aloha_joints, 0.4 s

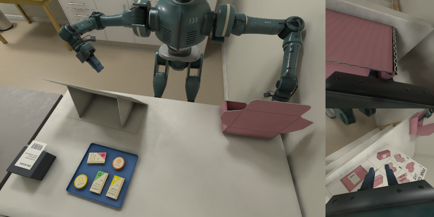R joints 130 112 -114 113 -59 83 -159, 332 -393 179, 31 64 -70, 11 71 69, 30. L joints 50 94 -72 102 81 -35 14, 444 517 27, 55 -1 -83, -1 100 -1, 9. Torso joints 330. Base. Camera 891 44 738, -54 -10 -83, -16 99 -1
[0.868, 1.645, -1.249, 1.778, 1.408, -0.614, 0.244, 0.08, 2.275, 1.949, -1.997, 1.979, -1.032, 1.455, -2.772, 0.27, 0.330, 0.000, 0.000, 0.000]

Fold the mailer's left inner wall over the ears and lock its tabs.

[0.864, 1.644, -1.254, 1.775, 1.402, -0.593, 0.249, 0.27, 2.275, 1.948, -1.998, 1.980, -1.032, 1.454, -2.771, 0.27, 0.330, 0.000, 0.000, 0.000]
